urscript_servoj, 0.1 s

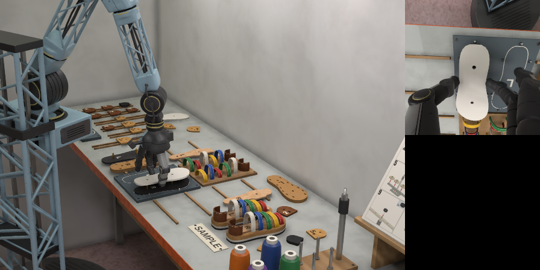R joints 80 26 10 139 -13 15 -124, 203 -396 62, 2 -1 -100, 42 91 0, 56, tips 0 -40 176, 30 98 175, 0 39 178, -30 98 175. Torso joints 479. Base. Camera -1354 -1748 1020, 75 56 -36, 60 -80 1
servoj([1.3985, 0.4483, 0.1785, 2.4291, -0.2259, 0.2637, -2.1561])
rq_move(161)
set_thumb([0.000, -0.040, 0.176])
set_index([0.030, 0.098, 0.175])
set_middle([0.000, 0.039, 0.178])
set_ring([-0.030, 0.098, 0.175])
set_torso([0.479])
set_base([0.000, 0.000, 0.0000])

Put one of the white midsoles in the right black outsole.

servoj([1.3900, 0.4496, 0.1702, 2.4317, -0.2296, 0.2574, -2.1502])
rq_move(186)
set_thumb([0.000, -0.028, 0.173])
set_index([0.030, 0.098, 0.176])
set_middle([0.000, 0.020, 0.174])
set_ring([-0.030, 0.098, 0.176])
set_base([0.000, 0.000, -0.0001])
